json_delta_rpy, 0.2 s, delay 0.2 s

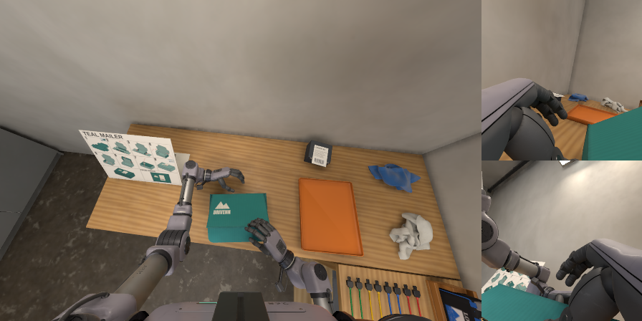R 176 -38 997, 37 78 -51, 65 17 74, 55, tips 15 12 124, 24 81 125, 5 82 125, -14 82 122, -35 82 109. L 389 17 899, -48 -72 -51, -58 69 -44, 55, tips 15 -12 124, 24 -82 125, 5 -82 126, -14 -82 121, -35 -82 110. Base. Head 0 69. Camera 216 0 1685, 36 0 -93, 0 -100 0

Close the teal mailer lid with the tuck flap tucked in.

{"right": {"thumb": {"thumb_x": -0.9, "thumb_y": -0.9, "thumb_z": 0.0}}, "left": {"position": {"x": -6.5, "y": -3.9, "z": -2.2}, "rotation": {"roll": -0.6, "pitch": 0.2, "yaw": 0.4}}}
